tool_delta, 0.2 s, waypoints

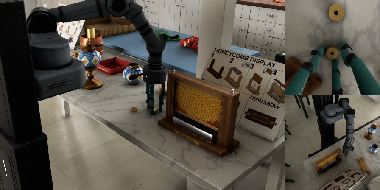R 56 666 1305, -1 100 -1, -67 0 74, 46. Base. Camera 1424, 0 42 91, 100 -1 0

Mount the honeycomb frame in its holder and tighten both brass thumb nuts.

R500500500499499500472 B500500500
